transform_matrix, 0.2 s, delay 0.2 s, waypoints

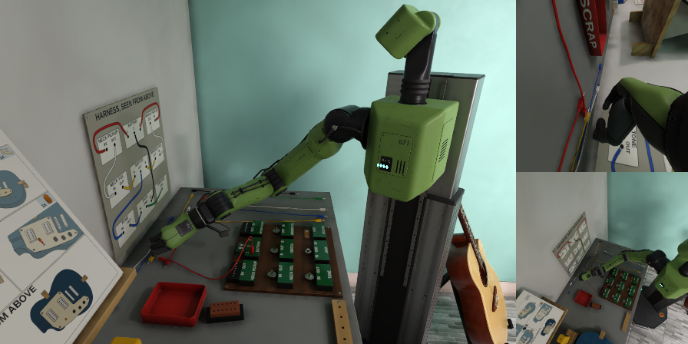R 546 -493 841, 31 -75 -59, 95 31 11, 11, tips 17 29 106, 17 66 108, 6 44 74, -10 40 66. Base. Camera 948 268 1412, -69 -62 -38, -66 75 -2
matrix: -0.098 0.946 0.309 0.546 0.588 0.306 -0.749 -0.493 -0.803 0.109 -0.586 0.841; gripper: 0.011; thumb: 0.017 0.029 0.106; index: 0.017 0.066 0.108; middle: 0.006 0.044 0.074; ring: -0.010 0.040 0.066
base: 0.000 0.000 0.000

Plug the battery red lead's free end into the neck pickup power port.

matrix: -0.111 0.944 0.310 0.545 0.607 0.311 -0.731 -0.492 -0.787 0.107 -0.608 0.808; thumb: 0.018 0.029 0.106
base: 0.000 0.000 -0.001
